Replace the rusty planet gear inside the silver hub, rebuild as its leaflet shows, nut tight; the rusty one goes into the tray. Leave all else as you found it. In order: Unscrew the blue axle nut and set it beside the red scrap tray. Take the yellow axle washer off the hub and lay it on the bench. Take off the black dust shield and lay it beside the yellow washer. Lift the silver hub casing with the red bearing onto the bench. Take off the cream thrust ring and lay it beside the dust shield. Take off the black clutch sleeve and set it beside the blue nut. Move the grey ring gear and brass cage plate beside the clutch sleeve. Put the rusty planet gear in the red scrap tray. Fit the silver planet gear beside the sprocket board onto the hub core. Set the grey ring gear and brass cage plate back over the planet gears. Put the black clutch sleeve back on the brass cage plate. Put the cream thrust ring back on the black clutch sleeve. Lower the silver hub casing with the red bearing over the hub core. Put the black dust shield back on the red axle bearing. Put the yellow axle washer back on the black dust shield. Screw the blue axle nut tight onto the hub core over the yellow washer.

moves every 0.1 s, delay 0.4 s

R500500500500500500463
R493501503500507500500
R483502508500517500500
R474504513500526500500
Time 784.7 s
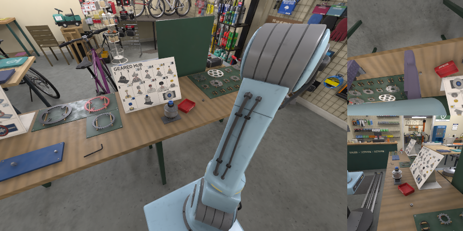C545 R594595362500600500409500459072e541521305

R468505516500534500500
R465505517500538500500
R464505517500539500500
R465506517500539501500
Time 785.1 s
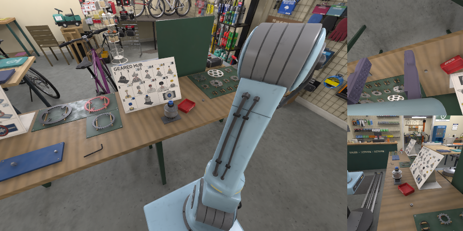C545 R590596364500600500403500475046e540521305

R466506518500539501500
R467506518499539500500
R467506517499540500500
R467506517500541500500
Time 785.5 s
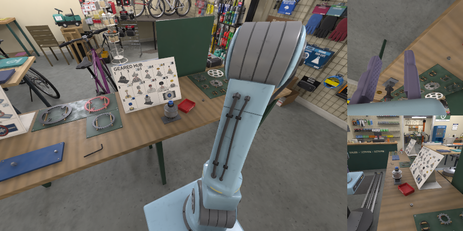C545 R574598372500600500405500531035e534521307

R467506516500541500500
R466506516500542500500
R466507515500543500500
R466506513500543500500
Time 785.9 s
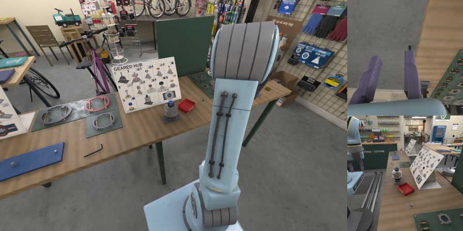C545 R560601379500600500440500580035e528522310

R465507513500544500500
R464507513501545500500
R464507512501546500500
R463506511500546501500
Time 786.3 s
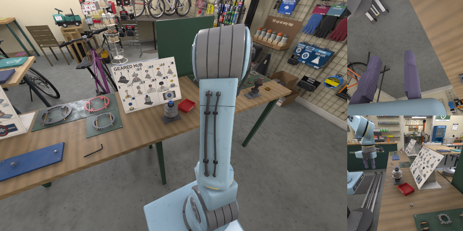C545 R545604386500600500500500600035e519524315

R461507510500546501500
R460507510500547500500
R458507509500548500500
R457507509500549500500
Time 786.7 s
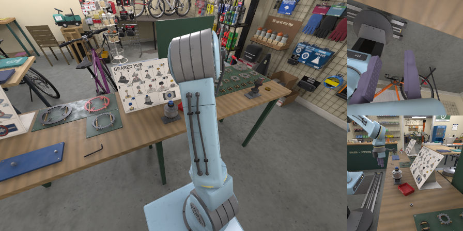C545 R529607392500600500563500577035e508527318

R458507508500547500500
R463509507501539500500
R476514505501525500500
R489514502500512500500
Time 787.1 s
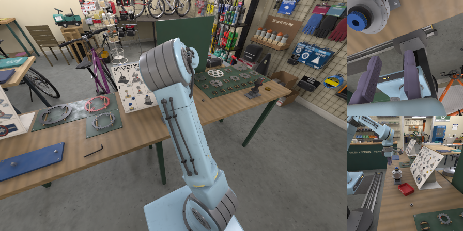C545 R511610396500600500599500516035e493533321

R497508501500505500500
hold
hold
hold
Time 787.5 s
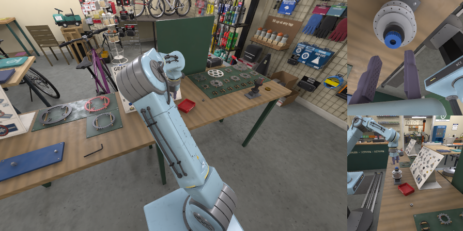C545 R497615399500600500594500467035e478542322

R501510501
R501519502
R501521502
R501516500
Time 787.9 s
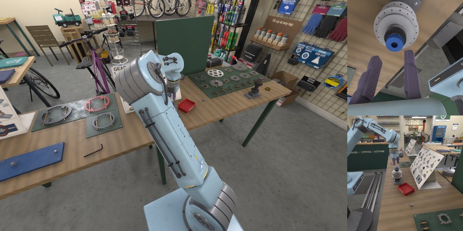C545 R497616399500600500594500465035e476543322

R501508500
hold
R500500500
hold
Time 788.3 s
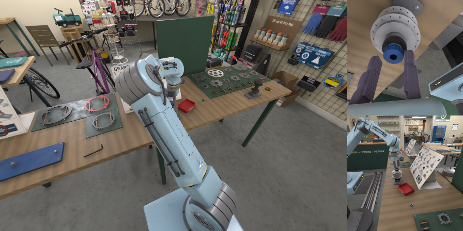C545 R497623399500600500594500465035e475545325

R499500500500500500465
R498500501
R497500501
R498500501
R500500500500498501500
R500500502500488500500
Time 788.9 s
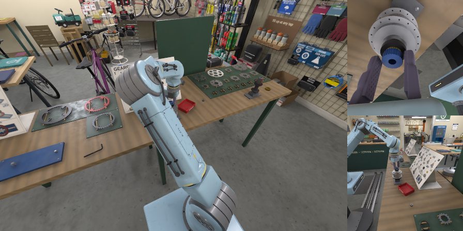C545 R497624399500600500594500465035e475546325

R500500503500475500500
R500500505500460500500
R499500506500449500500
R498500506500444500500
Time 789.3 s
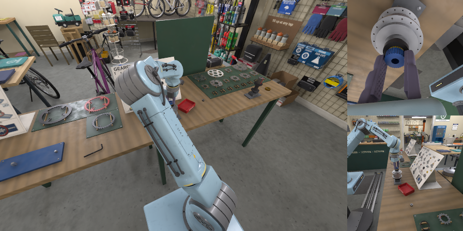C545 R496624400500600500594500466026e475546326

R497500506500443500500
R496500505500443500500
R495500504500444500500
R494501502500444500500
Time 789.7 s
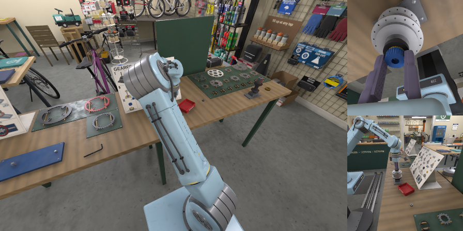C545 R496624402500600500598500520026e481543327

R493501501500443500500
R493501500500443500500
R493501498500444500500
R494501497500444500500
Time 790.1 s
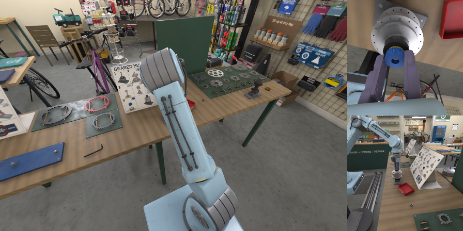C545 R495624404500600500548500588026e491540330

R494500496500444500500
R495500495500445501500
R496500494500443501500
R498500493500443501500
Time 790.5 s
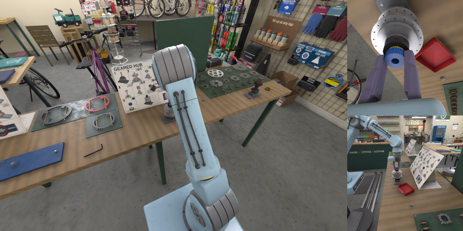C545 R492624404500600500465500594026e498538331

R499500493500444501500
R500500493500445501500
R501500493500444501500
R503500494500445501500
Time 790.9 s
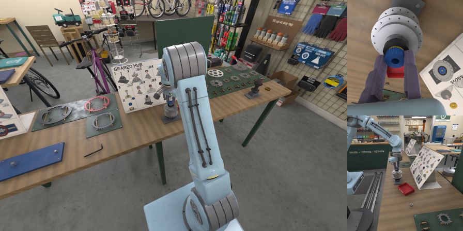C545 R490624402500600500406500534026e504536332

R504500495500446501500
R505500496500447501500
R505499497500446501500
R505499498500446501500
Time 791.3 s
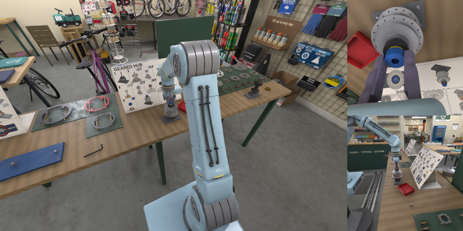C545 R490624400500600500413500451026e511534331

R505499499500447501500
R505499500500446501500
R505499501500446501500
R504498503500447501500
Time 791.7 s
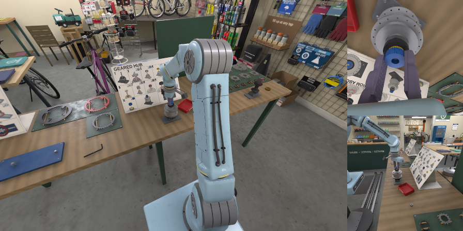C545 R492624398500600500477500403026e518534332

R504498504500446501500
R502498504500453501500
R501498503500463501500
R500498502500475501500
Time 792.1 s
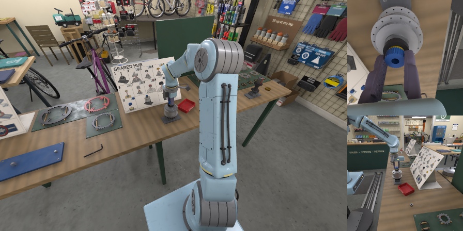C545 R495624398501600500555500416026e525534334

R500498500500489501500
hold
hold
R501499499500500501510
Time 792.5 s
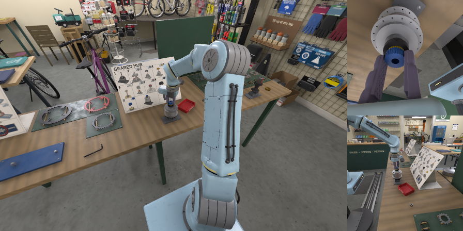C545 R496624400501600500596499471026e531537336

R502500499500502501500
R502500498500513501500
R501501497500525501500
R498501495499537500500
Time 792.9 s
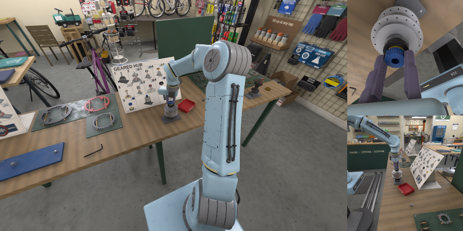C545 R496624400501600500598499481026e532537337

R496500494499547500500
R495500495500551500500
R494500496500553499500
R493500497499553499500
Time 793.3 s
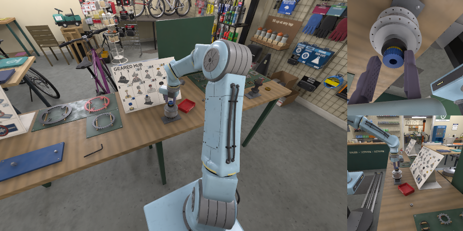C545 R497624399500600500590500456036e531536336

R492500499500554500500
R493500500500554500500
R493500501499553499500
R493500503499553499500
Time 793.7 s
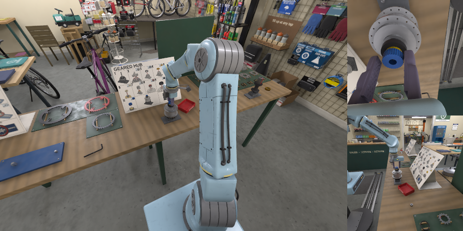C545 R494624397500600500533500406036e524534333

R494500504500553500500
R495500506500554500500
R496500507499554499500
R497501507499556499500
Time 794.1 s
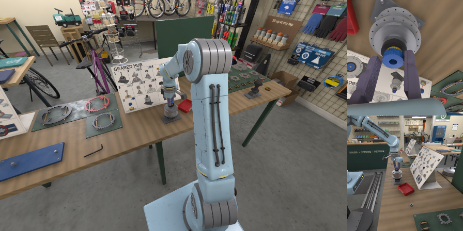C545 R491624397500600500453500412036e517533331

R499500507500556499500
R501500508500557500500
R502500508500556500500
R504500507500555500500
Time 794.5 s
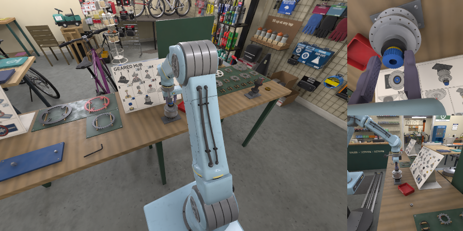C545 R489624400500600500403500474036e510534331

R505500505500556500500
R507500504499556500500
R507500503499555500500
R508500502500557500500
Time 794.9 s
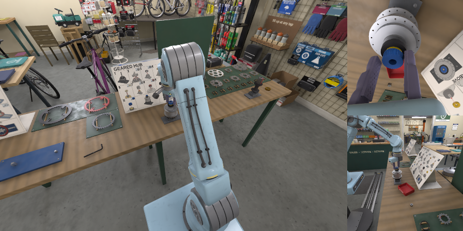C545 R490624403500600500418500557036e503536332

R508500500500557499500
R507500498500556499500
R506500496500556500500
R506500494500556500500
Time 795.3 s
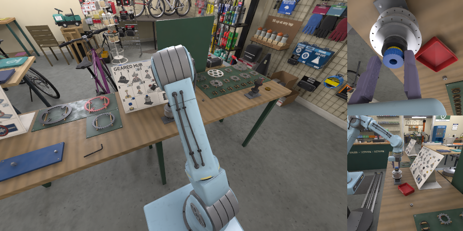C545 R493624405500600500500500600036e495539331

R506500494500557500500
R503500493500556500500
R502500492500556500500
R500500493500551500500e481508494
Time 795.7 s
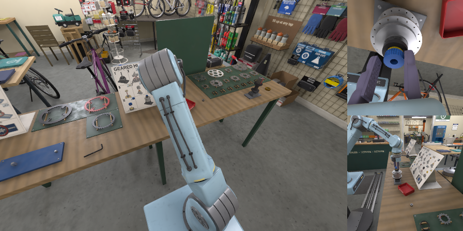C545 R496624404500600500569500573036e489541330

R500500495500539500500
R500500497500525500500
R499500498500511500500
hold
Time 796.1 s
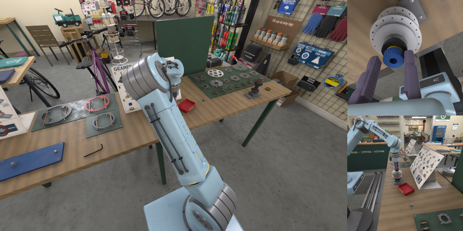C545 R497624400500600500599500487036e478545326

hold
hold
R499501501500500500464
R499501502
